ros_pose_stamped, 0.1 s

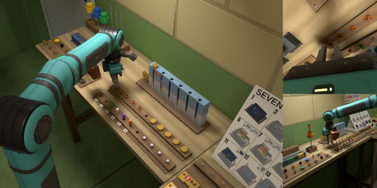R 619 199 39, 0 0 -100, -62 -79 0, 24. Camera -64 -468 885, 57 44 -70, 60 -80 -1
pose: {position: {x: 0.6193, y: 0.1993, z: 0.0393}, orientation: {x: -0.945, y: 0.326, z: 0.002, w: 0.000}}
gripper: {position: 0.0238}

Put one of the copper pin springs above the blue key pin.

pose: {position: {x: 0.6197, y: 0.1991, z: 0.0259}, orientation: {x: -0.945, y: 0.326, z: 0.002, w: 0.000}}
